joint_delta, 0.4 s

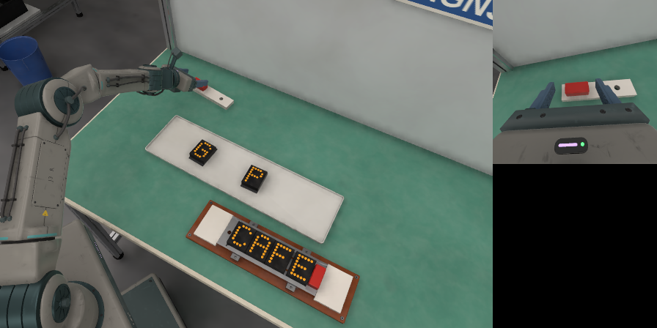R joints -60 65 -28 68 109 -7 107, 687 519 69, 78 27 -57, 32 -95 0, 80. Torso joints 496. Base. Camera 293 -304 900, 34 43 -84, 82 -57 4

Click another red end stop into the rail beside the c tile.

R508515502483499504502497 B500500500
